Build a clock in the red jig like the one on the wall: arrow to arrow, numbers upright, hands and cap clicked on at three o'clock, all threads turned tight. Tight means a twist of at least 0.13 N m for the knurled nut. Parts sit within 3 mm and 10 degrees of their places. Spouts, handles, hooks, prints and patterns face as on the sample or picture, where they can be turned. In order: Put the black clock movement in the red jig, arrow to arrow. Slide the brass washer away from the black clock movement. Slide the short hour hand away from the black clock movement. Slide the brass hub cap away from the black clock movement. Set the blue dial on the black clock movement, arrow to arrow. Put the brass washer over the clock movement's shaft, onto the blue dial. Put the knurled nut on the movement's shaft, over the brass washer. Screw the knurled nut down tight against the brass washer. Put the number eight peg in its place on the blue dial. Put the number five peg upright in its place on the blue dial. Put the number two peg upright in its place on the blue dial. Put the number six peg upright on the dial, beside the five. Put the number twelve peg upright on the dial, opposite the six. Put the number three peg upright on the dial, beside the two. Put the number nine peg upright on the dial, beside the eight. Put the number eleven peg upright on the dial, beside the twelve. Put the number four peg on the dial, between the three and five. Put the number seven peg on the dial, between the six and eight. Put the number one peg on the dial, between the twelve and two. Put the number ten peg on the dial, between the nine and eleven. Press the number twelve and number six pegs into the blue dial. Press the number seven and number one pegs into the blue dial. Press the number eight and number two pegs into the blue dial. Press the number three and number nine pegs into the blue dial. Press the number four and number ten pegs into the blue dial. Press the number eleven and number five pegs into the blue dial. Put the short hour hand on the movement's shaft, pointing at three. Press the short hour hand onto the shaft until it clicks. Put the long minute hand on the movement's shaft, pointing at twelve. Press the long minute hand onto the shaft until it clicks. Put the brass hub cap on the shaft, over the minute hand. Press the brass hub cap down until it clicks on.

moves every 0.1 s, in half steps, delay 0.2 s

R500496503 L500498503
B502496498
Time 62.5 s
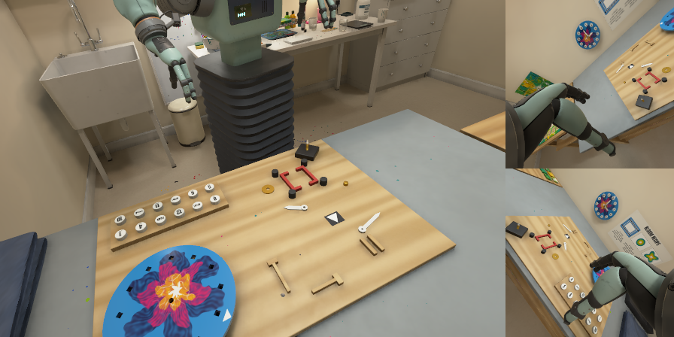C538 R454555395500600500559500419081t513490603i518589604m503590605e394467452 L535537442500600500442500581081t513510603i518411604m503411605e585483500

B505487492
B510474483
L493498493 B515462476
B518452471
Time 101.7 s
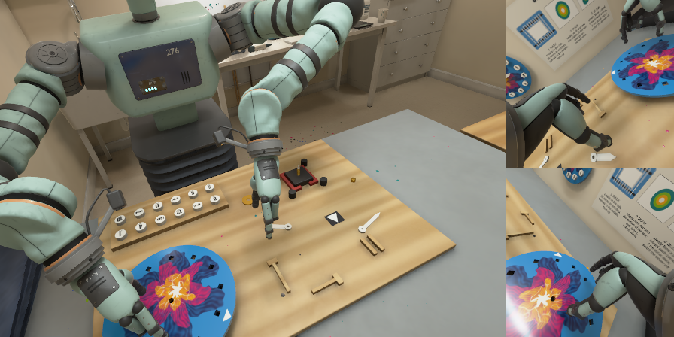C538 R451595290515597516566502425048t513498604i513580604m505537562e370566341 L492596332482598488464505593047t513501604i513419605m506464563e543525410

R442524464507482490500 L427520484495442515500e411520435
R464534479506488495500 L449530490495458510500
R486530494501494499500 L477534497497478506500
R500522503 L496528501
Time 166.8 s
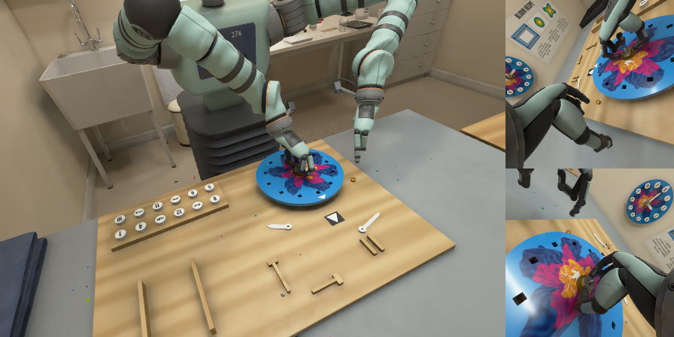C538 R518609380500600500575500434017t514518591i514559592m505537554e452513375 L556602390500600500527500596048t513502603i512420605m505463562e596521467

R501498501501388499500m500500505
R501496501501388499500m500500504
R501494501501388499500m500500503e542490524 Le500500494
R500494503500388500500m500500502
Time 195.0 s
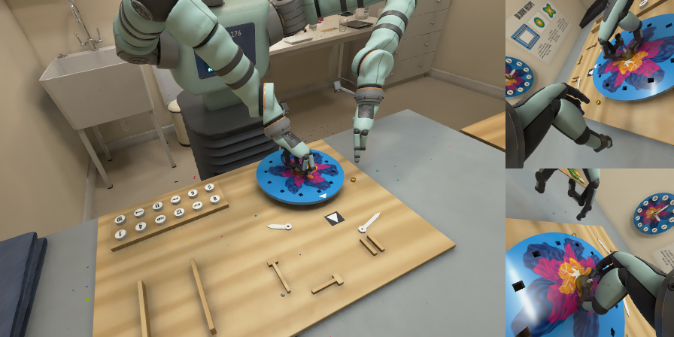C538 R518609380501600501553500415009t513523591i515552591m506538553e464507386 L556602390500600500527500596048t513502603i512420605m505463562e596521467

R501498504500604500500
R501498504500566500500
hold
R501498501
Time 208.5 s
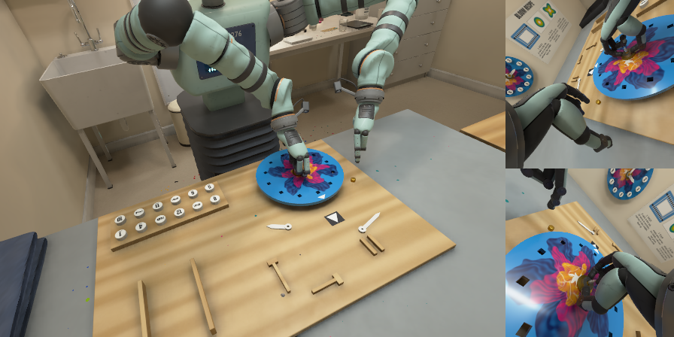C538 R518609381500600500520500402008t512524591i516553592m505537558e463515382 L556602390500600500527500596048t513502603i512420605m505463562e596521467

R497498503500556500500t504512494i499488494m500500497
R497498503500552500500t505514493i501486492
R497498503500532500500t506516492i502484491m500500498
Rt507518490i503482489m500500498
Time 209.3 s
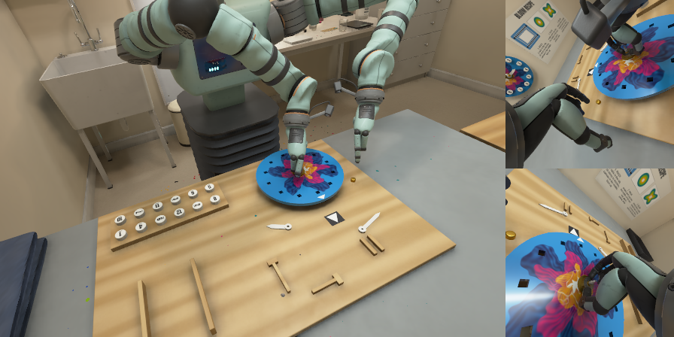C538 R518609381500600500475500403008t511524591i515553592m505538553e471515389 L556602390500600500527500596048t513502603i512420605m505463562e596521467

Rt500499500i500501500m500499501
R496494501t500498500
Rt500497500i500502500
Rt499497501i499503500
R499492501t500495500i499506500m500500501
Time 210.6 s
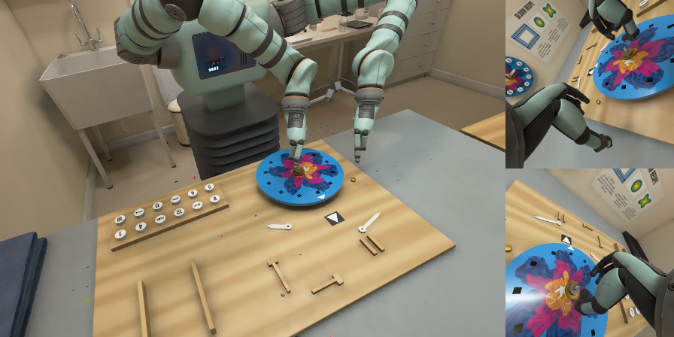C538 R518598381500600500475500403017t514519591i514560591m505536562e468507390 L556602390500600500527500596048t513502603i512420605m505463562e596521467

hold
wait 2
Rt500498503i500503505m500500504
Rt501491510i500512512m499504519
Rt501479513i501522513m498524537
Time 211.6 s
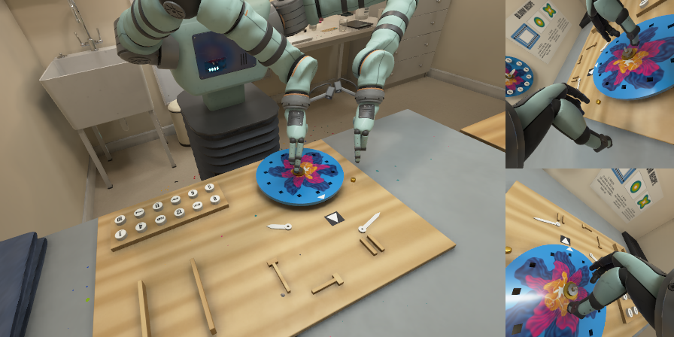C538 R518598381500600500475500403073t515495604i516587605m503573605e468507390 L556602390500600500527500596048t513502603i512420605m505463562e596521467

hold
hold
R494492500t500508501i500493501m500495500 L500476503
R487488498500498500500t500514501i500487501m500489500 L504458507
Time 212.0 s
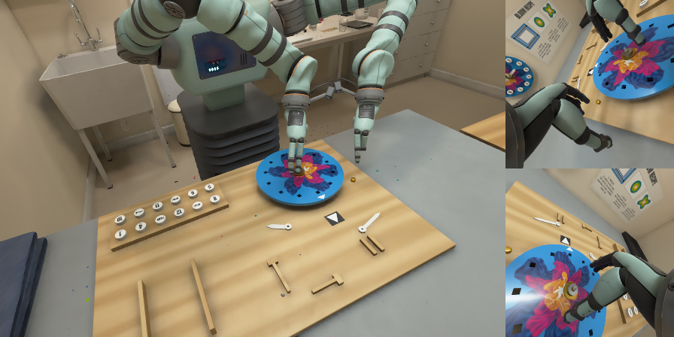C538 R518598381500600500475500403081t513490603i518589604m503589605e468507390 L556602390500600500527500596048t513502603i512420605m505463562e596521467

R476490495500494500500t500516501i500486501m500487500 L528466526
R465494492500490500500t500513500i500488500m500488500 L550484541
R455496487500488500500t500513500i500489500m500488500 L540506534
R447498484500486500500t500507500i500489500m500488500 L518520516
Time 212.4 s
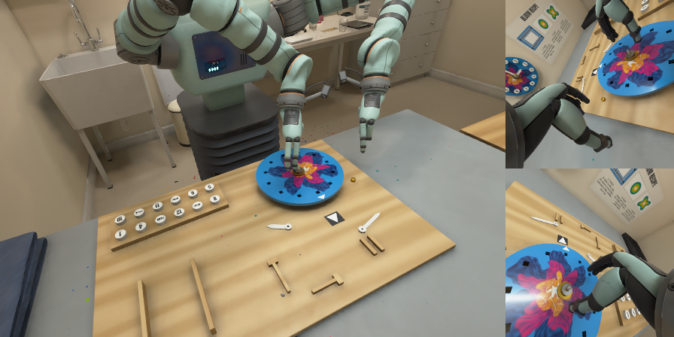C538 R513597379500600500480500402056t513506604i517574606m504576605e464504387 L563596395500600499528500596048t513502603i512420605m505463562e597517476

R437498480500484500500t500506500i500495500m500489500 L504516504
R433498478500484500500t500504500i500495500m500495500
R431498480500484500500m500496500
R430498481500482500500i500497500m500499500
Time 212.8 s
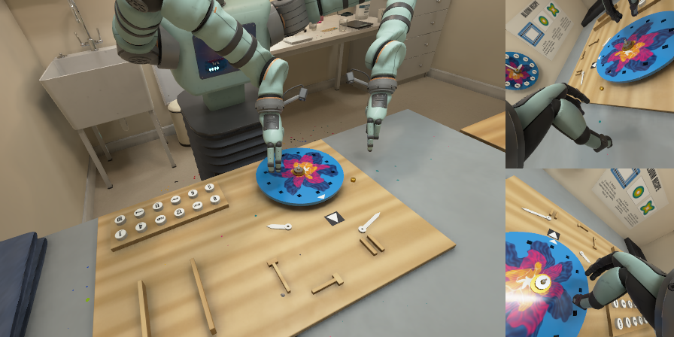C538 R501597375500600500491500400037t513514604i517564606m504563605e452501381 L565600397500600500528500596048t513502603i512420605m505463562e598519477

R431496482500482500500t501513497i500490498m500495499
R431498480500482500500t500502500i500497500m500499500
R433498478500482500500t500499500i500502500
R431498480500484500500
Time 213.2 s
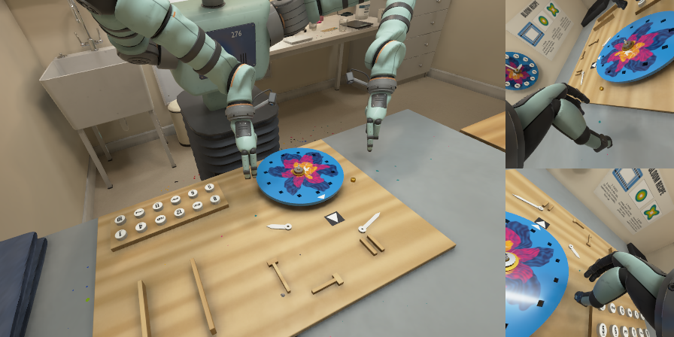C538 R488596371501600500504500400025t513521603i517557605m504561605e440500376 L565600397500600500527500596048t513502603i512420605m505463562e598518477

R431500480499484501500e396530477
R435504481499484501500e394538481
R447516484500486500500
R461526490500490500500e445538491
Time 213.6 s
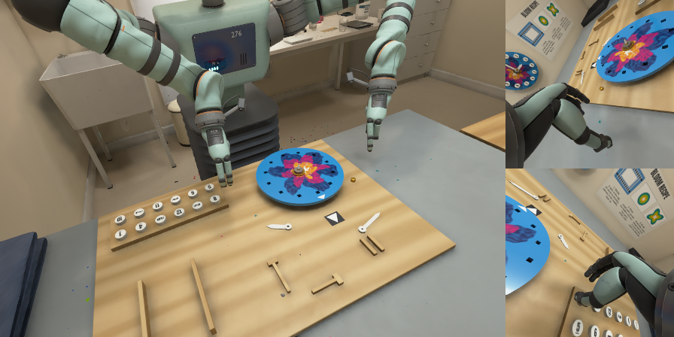C538 R472597366500600500518500402031t513518604i517562605m504561605e413505370 L565600397500600500527500596048t513502603i512420605m505463562e598519477

R478530494500494500500e468546489
R489530497e483538488
R494522500
R499514501
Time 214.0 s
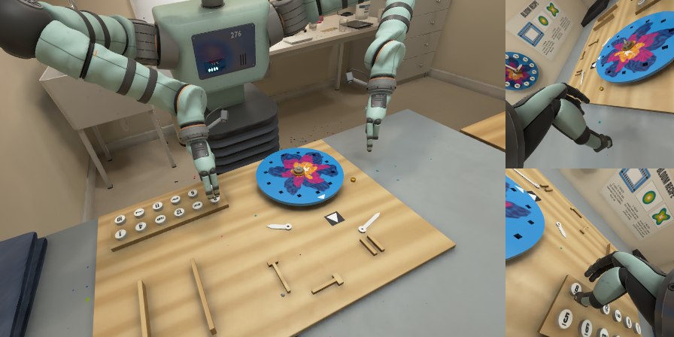C538 R466604364500600500524500403031t513518604i517562605m504561605e405513368 L565600397500600500527500596048t513502603i512420605m505463562e598518477

R500506503
hold
hold
hold
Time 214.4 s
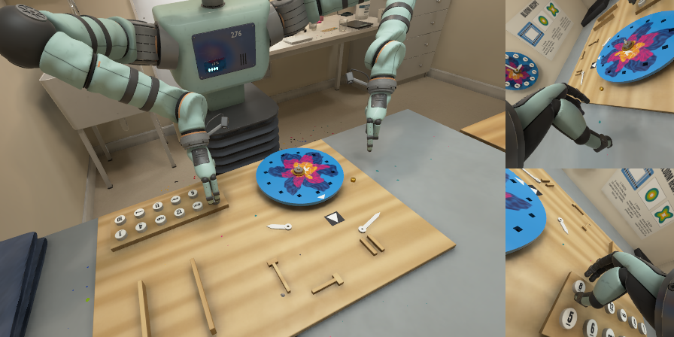C538 R466606364500600500523500403031t513518604i517562605m504561605e405515368 L565600397500600500527500596048t513502603i512420605m505463562e598518477

hold
hold
hold
R500498500
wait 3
R500502503
R500508503
R499510501
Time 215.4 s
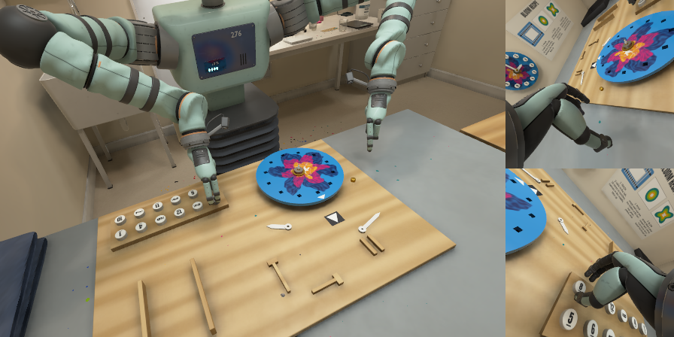C538 R466606364500600500523500403031t513518604i517562605m504561605e406516368 L565600397500600500527500596048t513502603i512420605m505463562e598518477

R499512501
R499512501
R500508500
hold
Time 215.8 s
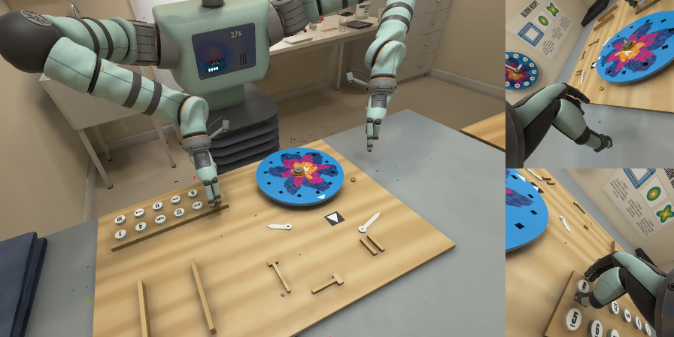C538 R466610364500600500523500403031t513518604i517562605m504561605e407518367 L565600397500600500527500596048t513502603i512420605m505463562e598518477

hold
hold
Rt500504500i500495500m500496500
hold
Rm500495500
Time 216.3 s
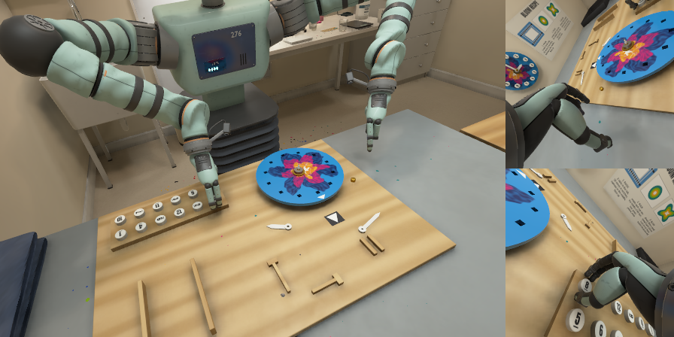C538 R466610364500600500523500403030t513518604i517561605m504561605e407519367 L565600397500600500527500596048t513502603i512420605m505463562e598518477

Rt500503500i500500499m500495500
Rt500503500i500501499m500495500
Ri500502500
Rt499501500m500501500
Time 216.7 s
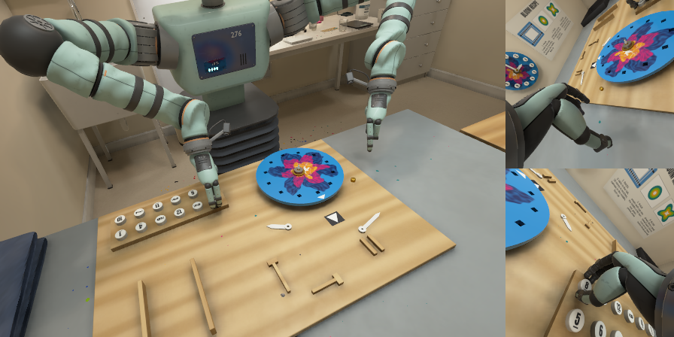C538 R466610364500600500523500403023t513522604i517560605m504555605e407519367 L565600397500600500527500596048t513502603i512420605m505463562e598519477

Rt500504499i500497500m500498499
Rt500510497i500493498m500496498
Rt501515496i500490498m500494498
R499488501t501513496
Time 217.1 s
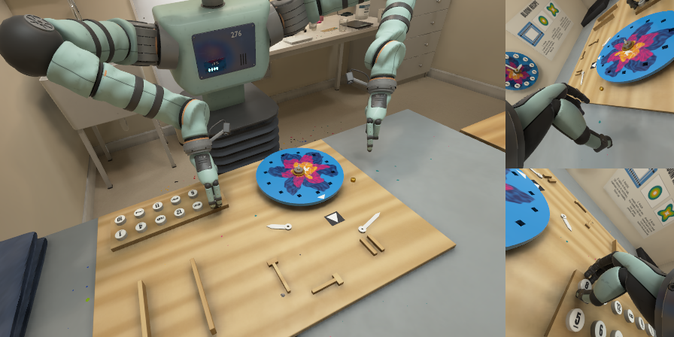C538 R466610364500600500523500403020t513524604i517558605m503555605e407519367 L565600397500600500527500596048t513502603i512420605m505463562e598519477

R499472501i500495499m500492498
R505450506t500509497i500496499
R519434515t499506499i500498500m501492498
R545440527e545452510
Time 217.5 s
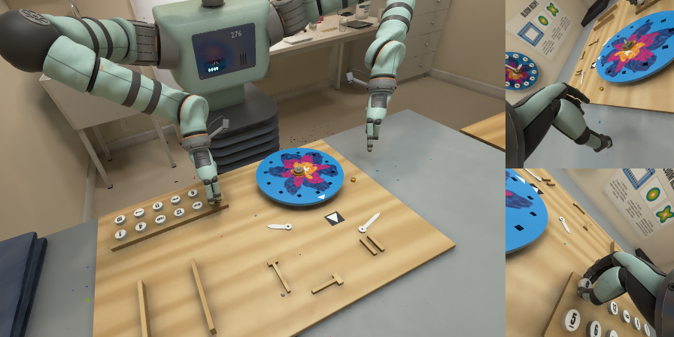C538 R467605364501600500523500403016t514526603i518555604m503555606e406515368 L565600397500600500527500596048t513502603i512420605m505463562e598518477

R577464540t499507498m501493497
R595486551t499510497i500497499m500493497
R600496554t499512497i500496499m500492497
R599496555t499513497i500495499
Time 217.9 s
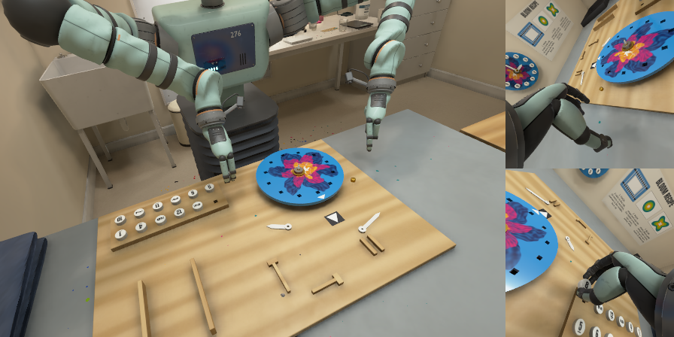C538 R479597371500600500523500403017t514525604i518554604m504554606e416508369 L565599397500600500527500596048t513502603i512420605m505463562e598519477

R596496555t500514496i500494499m501491497
R596496555
R597496554t499515495i499494498m500490496
R596498552
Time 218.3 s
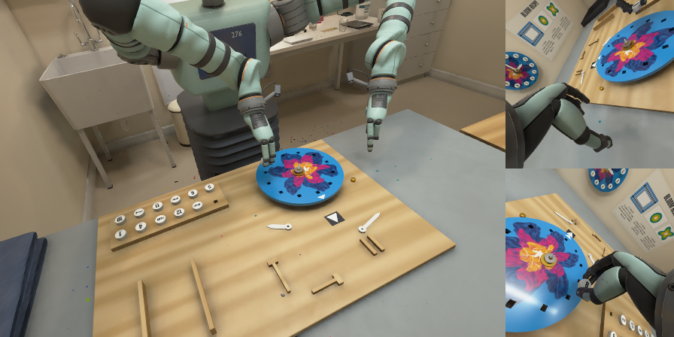C538 R504597384500600500523500403016t514525604i518553605m504554606e448508376 L565600397500600500527500596048t513502603i512420605m505463562e598518477

R596498552
R588504546
R570520539
R545530524
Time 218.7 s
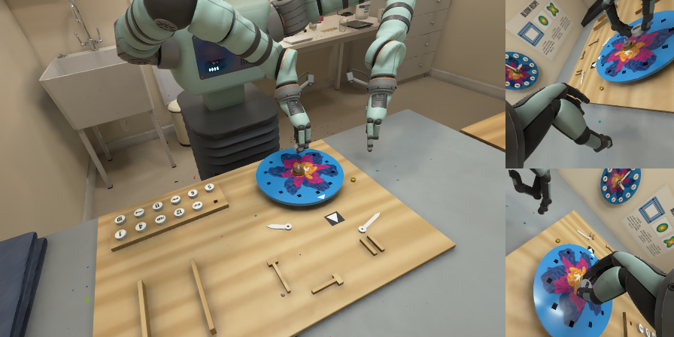C538 R523597394500600500523500403016t513526604i517553604m502554606e463510384 L565600397500600500527500596048t513502603i512420605m505463562e598518477

R518530510
R501522501
R497510500t499512497i500496499
R497500500t499510497i500497499
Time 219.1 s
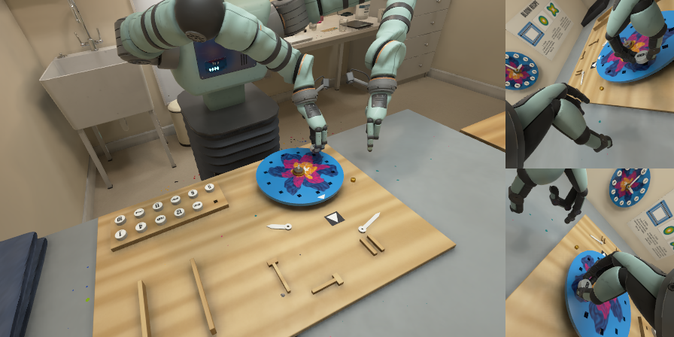C538 R532604399500600500523500403016t513526604i517553604m502554606e473518390 L565600397500600500527500596048t513502603i512420605m505463562e598518477

R497496500500502500500m501491497
hold
hold
R499498501
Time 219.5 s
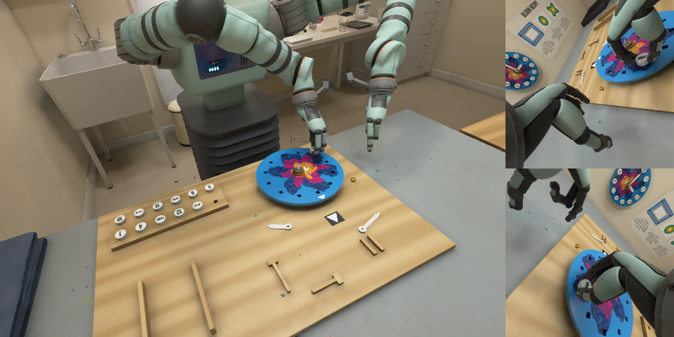C538 R532604399500600500522500403016t513525604i517553604m502554606e473518390 L565600397500600500527500596048t513502603i512420605m505463562e598518477

R499500501
R497502500
R497504500
R496504501
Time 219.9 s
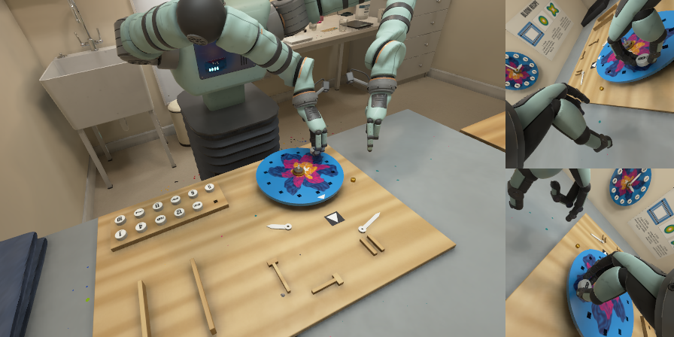C538 R532605399500600500523500403016t513525604i517553604m503554606e473519390 L565600397500600500527500596048t513502603i512420605m505463562e598518477

R497504503
Rt499512496
Rt499514496i500496499m501490496
Rt499515495i500494498
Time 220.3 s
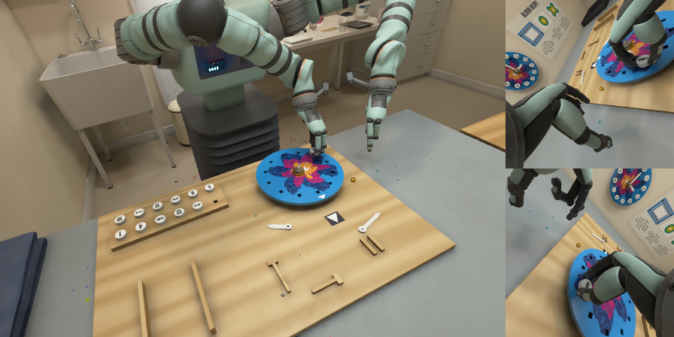C538 R532606399500600500523500403016t513525604i517553604m502554606e474519390 L565600397500600500527500596048t513502603i512420605m505463562e598518477

hold
hold
R497496500i500495499
R497492500
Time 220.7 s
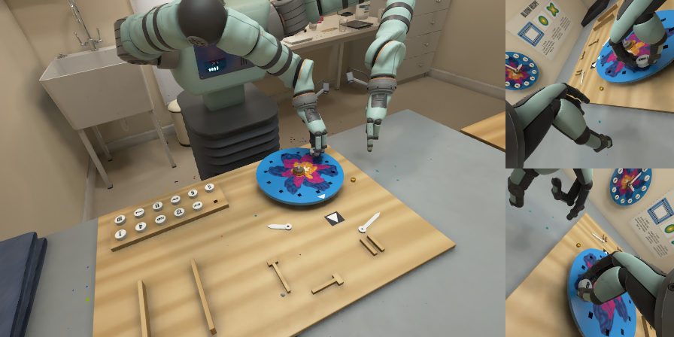C538 R532606399500600500523500403015t513525604i518553604m503554606e474519390 L565600397500600500527500596048t513502603i512420605m505463562e598519477

hold
Rt498510497i499498499m501491496
hold
hold
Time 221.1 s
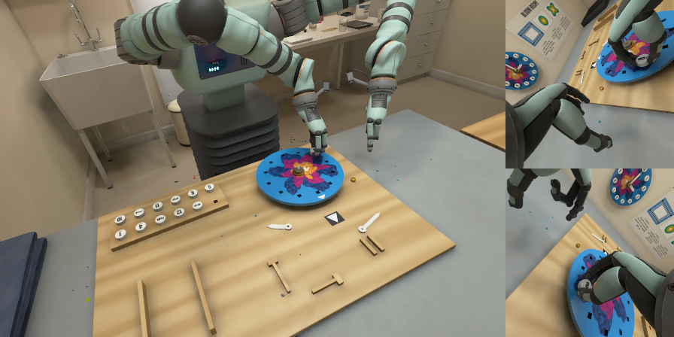C538 R532605398500600500523500403016t513525604i518553604m503554606e473519390 L565600397500600500527500596048t513502603i512420605m505463562e598519477

Rt499510497
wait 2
R497498503
R497500503
R499502501
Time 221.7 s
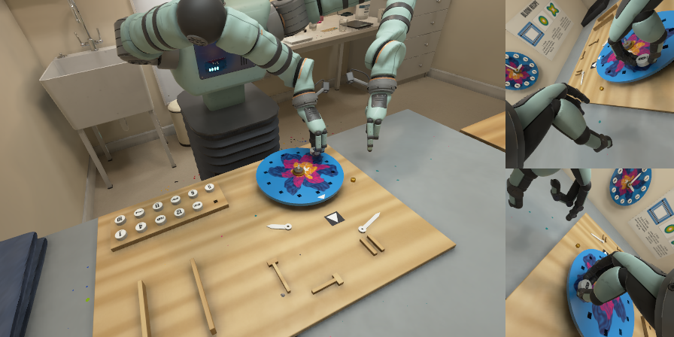C538 R532605398500600500522500403016t513524604i517553604m503554606e473519390 L565600397500600500527500596048t513502603i512420605m505463562e598518477

R499502501
R499504501t499512497i500498500
Rt500513496i500497499m501491496
Rt500515496i500496499m501490496
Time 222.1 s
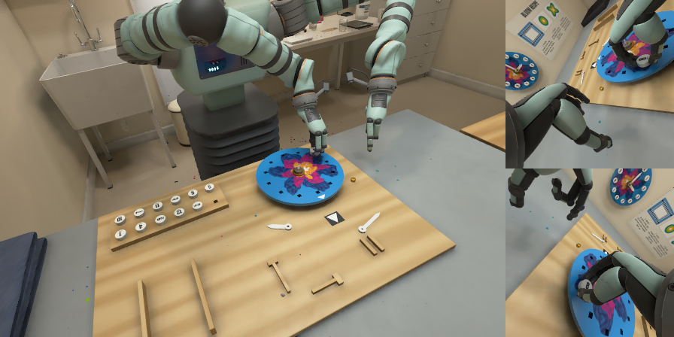C538 R532606399500600500522500403016t513524604i517553604m503553606e474519390 L565600397500600500527500596048t513502603i512420605m505463562e598518477

Rt500516496i500495499
Ri500496499
hold
R497498500
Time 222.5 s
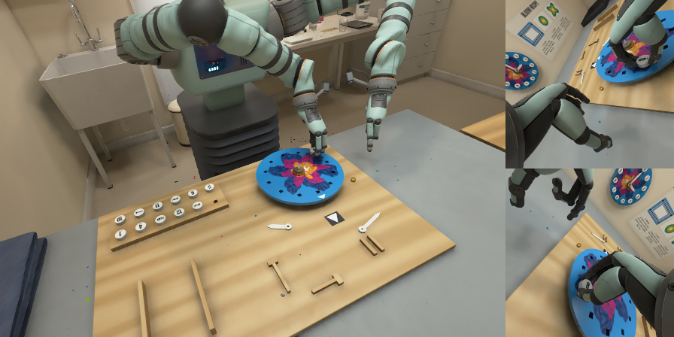C538 R532606399500600500522500403016t513525604i517552604m503553605e474519391 L565600397500600500527500596048t513502603i512420605m505463562e598519477

R497494500
R496494501
Rt500513496i500497499
Rt499510497i500499500m501491497
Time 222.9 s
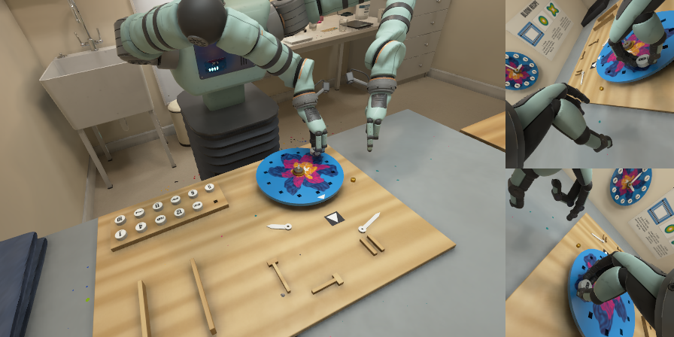C538 R532605399500600500523500403016t513525605i517553604m503554606e474519390 L565600397500600500527500596048t513502603i512420605m505463562e598519477

hold
hold
Rm501491496
hold
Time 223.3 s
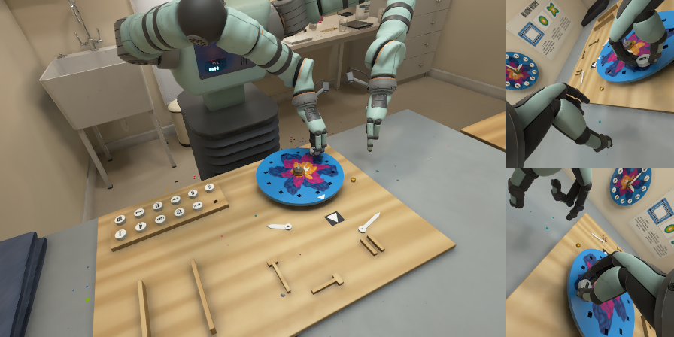C538 R532605399500600500523500403016t513525605i518553604m503554606e474519390 L565600397500600500527500596048t513502603i512420605m505463562e598518477

hold
R497498500
R497500500
R497502500
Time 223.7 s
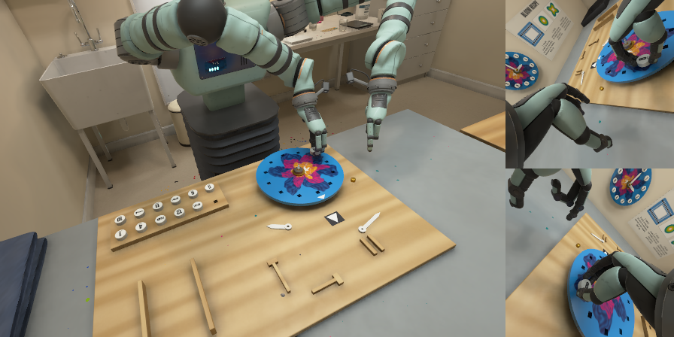C538 R532605399500600500523500403017t513524605i518553605m504554606e474519390 L565600397500600500527500596048t513502603i512420605m505463562e598518477

R499504501
R499504501t500513496i499497499m500491496
Rt500514496i499496499m500490496
Rt501516495i499495499
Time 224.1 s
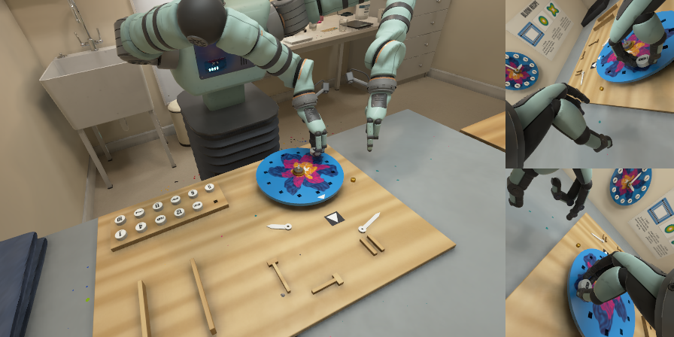C538 R532606399500600500522500403016t513524605i518553604m504554606e474519390 L565600397500600500527500596048t513502603i512420605m505463562e598518477

hold
Rm501489496
R496500501
R496496501
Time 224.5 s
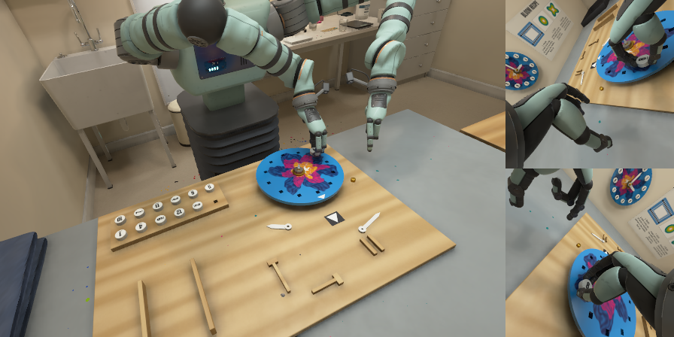C538 R532606399500600500523500403016t513525604i517553605m503554605e474519390 L565600397500600500527500596048t513502603i512420605m505463562e598519477

R497494500
R499494501
Rt499510497i500498499m500491496
hold
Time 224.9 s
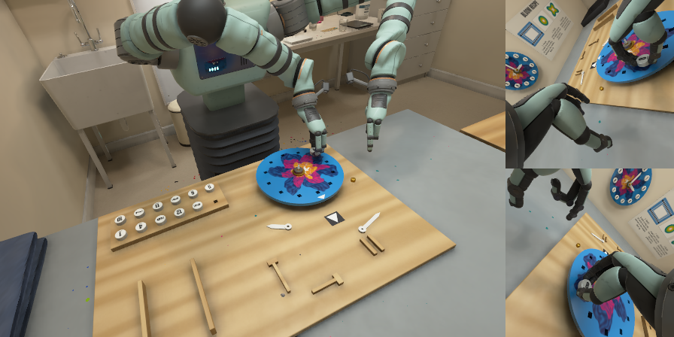C538 R532605399500600500523500403016t513525604i517553605m504554606e473519390 L565600397500600500527500596048t513502603i512420605m505463562e598519477

hold
hold
R497498500
hold
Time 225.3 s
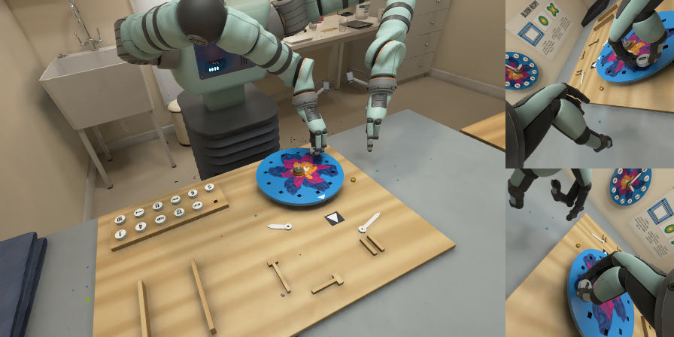C538 R532605399500600500523500403016t513524604i517553604m503553606e474519390 L565600397500600500527500596048t513502603i512420605m505463562e598518477

R499500501
R499502501
R497502500
R496504501t499512497
Rt499514496i500497499
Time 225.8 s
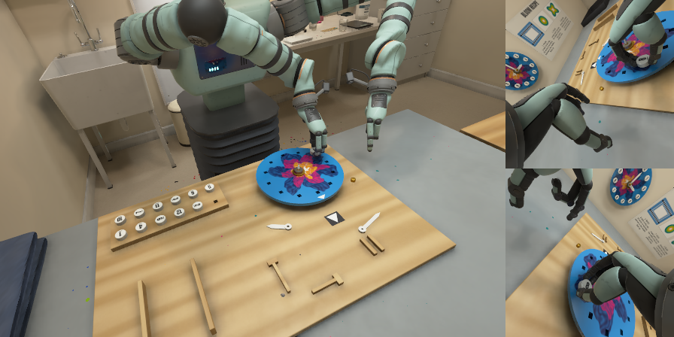C538 R532606399500600500523500403016t513524604i517553604m503553605e474519390 L565600397500600500527500596048t513502603i512420605m505463562e598518477

Rt499515495i500496499m501490496
Rt499516495i500495499
Rt499515495
Rt499511497i500497499m501492497
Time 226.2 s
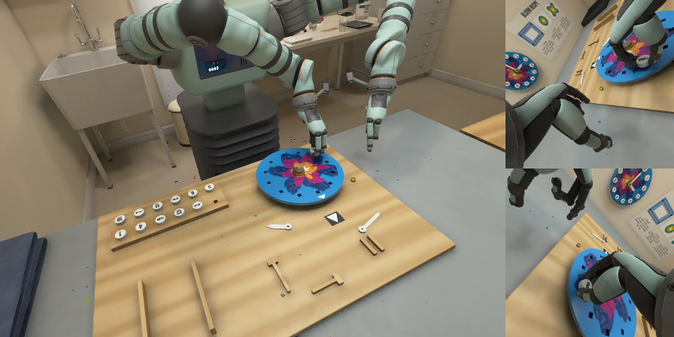C538 R532606399500600500523500403016t513525604i517553604m503553605e474519390 L565600397500600500527500596048t513502603i512420605m505463562e598519477

Rt500504499i500499499m500497499
R499500501t500499500i500501500m500501500
R499498501t500499500i500502500m500501500
R497494500t500498500i500502500m500502500
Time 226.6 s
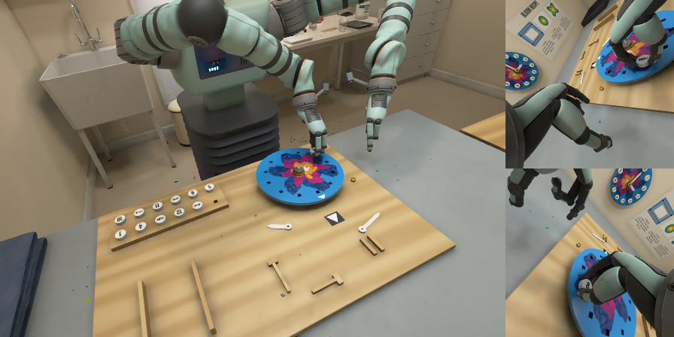C538 R532606399500600500522500403017t513524604i517553604m503554606e474519390 L565600397500600500527500596048t513502603i512420605m505463562e598519477

R496476501500498500500t500498500i500503500m500502500
R489460500500496500500t500494500i500506501m500507500
R461456490500482500500t500495500
R430460478500466500500m501504500
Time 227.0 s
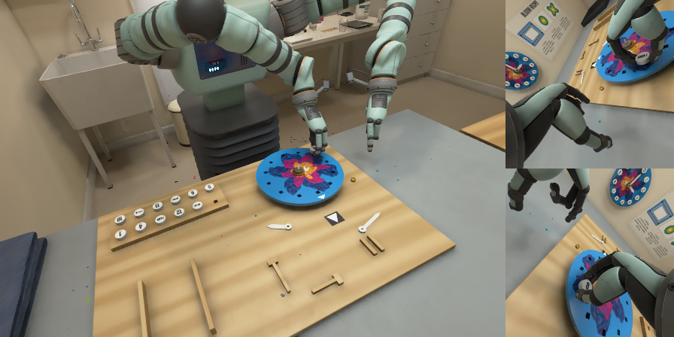C538 R531602398500600500524500403024t513521604i517557604m503558606e472516390 L565600397500600500527500596048t513502603i512420605m505463562e598518477

R403476468500454500500i500502500
R388492463500446500500
R381498464500442500500
R381498464500442500500
